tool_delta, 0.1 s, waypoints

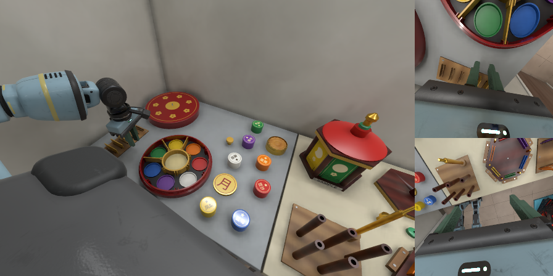R 402 258 -6, 0 100 1, 83 1 -56, 110. L -283 468 438, 1 100 0, -29 0 -96, 20. Base. Head 34 46. Camera 540, 0 72 69, 100 0 0

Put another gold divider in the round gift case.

R500500500499499500500 L417472500500500524500 B500500500 E499500
